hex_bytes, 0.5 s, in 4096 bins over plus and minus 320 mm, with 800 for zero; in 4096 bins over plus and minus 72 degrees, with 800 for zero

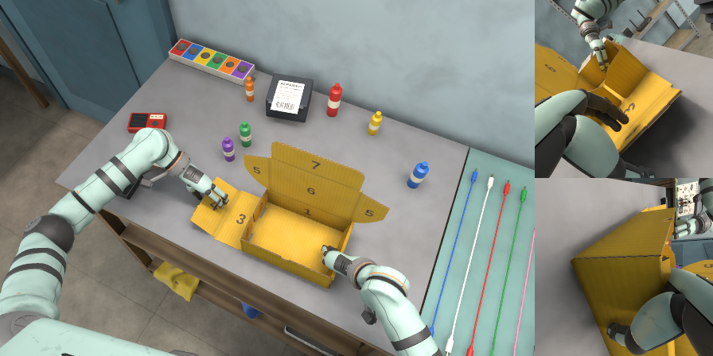R 160 877 309, 24 83 50, -90 0 43, 10, tips 12 31 102, 17 53 104, 4 53 104. L -153 875 457, 20 98 -8, -88 21 42, 56, tips 12 -5 104, 17 -73 105, 4 -74 105. Base. Camera 903, -1 86 51, 100 1 0

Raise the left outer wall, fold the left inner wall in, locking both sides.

800800800800800800FFF80080080080080080080080080080167484788F8077FA4E58067F87FF800800800800800800800800800
